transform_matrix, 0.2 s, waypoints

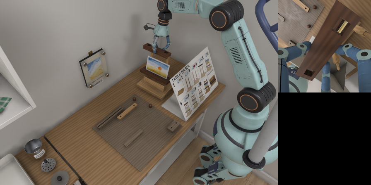R 529 -201 1124, 6 21 -98, -21 -95 -22, 47, tips 0 -37 147, 22 18 145, -23 18 144. Base. Camera 185 776 1862, 30 -61 -73, -91 -42 -2
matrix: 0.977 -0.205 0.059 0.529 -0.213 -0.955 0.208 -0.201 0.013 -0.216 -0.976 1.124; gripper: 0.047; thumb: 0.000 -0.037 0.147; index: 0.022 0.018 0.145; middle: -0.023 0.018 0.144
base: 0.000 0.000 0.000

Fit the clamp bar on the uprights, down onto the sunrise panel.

matrix: 0.975 -0.219 0.038 0.529 -0.222 -0.950 0.219 -0.207 -0.012 -0.222 -0.975 1.126; gripper: 0.032; thumb: 0.000 -0.022 0.142; index: 0.016 0.010 0.142; middle: -0.017 0.010 0.142
